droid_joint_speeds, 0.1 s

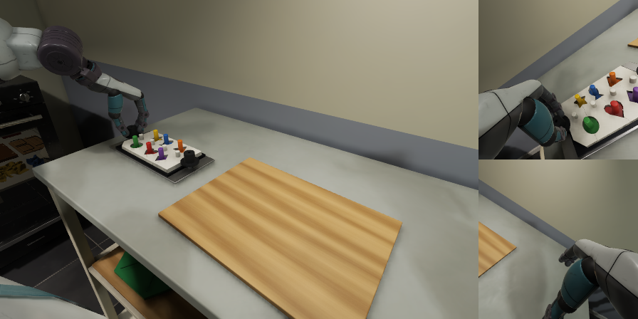R joints 10 66 83 126 80 -114 25, 383 -623 231, 1 0 -100, 94 -34 0, 119, tips 21 -14 152, 30 130 154, 6 130 155. L joints 144 61 -106 115 74 -56 41, 752 224 47, 0 0 -100, -94 34 0, 21, tips 22 -37 154, 33 -78 155, 9 -78 155. Torso joints 279. Camera 175 -281 362, 83 24 -51, 29 -96 3

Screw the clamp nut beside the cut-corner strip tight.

[0.00, 0.00, -0.01, 0.00, 0.00, 0.00, 0.00, 0.00, 0.000, 0.000, 0.000, 0.000, 0.000, 0.000, 0.000, 0.000, 0.000, -0.01, -0.01, 0.00, -0.01, -0.01, 0.01, 0.00, 0.96, 0.007, 0.042, 0.002, 0.001, 0.010, 0.001, 0.000, 0.015, 0.001, 0.000]
